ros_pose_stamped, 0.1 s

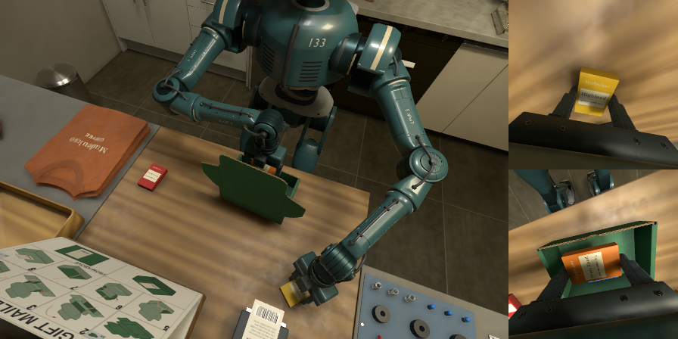R 351 34 899, 0 0 -100, 1 100 0, 89. L 607 267 820, 19 -15 -97, 62 79 1, 55. Base. Camera 785 168 1594, -51 -19 -84, -42 91 5
right_pose: {position: {x: 0.3507, y: 0.0343, z: 0.8989}, orientation: {x: 0.003, y: 1.000, z: -0.001, w: 0.001}}
right_gripper: {position: 0.0886}
left_pose: {position: {x: 0.6070, y: 0.2672, z: 0.8200}, orientation: {x: 0.324, y: 0.938, z: -0.038, w: 0.117}}
left_gripper: {position: 0.0548}
base: {forward: 0.0000, left: 0.0000, turn_left: 0.000}

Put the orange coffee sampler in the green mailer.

right_pose: {position: {x: 0.3527, y: 0.0412, z: 0.8569}, orientation: {x: 0.003, y: 1.000, z: 0.004, w: 0.001}}
right_gripper: {position: 0.0866}
left_pose: {position: {x: 0.6070, y: 0.2670, z: 0.8200}, orientation: {x: 0.325, y: 0.938, z: -0.037, w: 0.117}}
left_gripper: {position: 0.0526}
base: {forward: -0.0002, left: -0.0002, turn_left: 0.000}
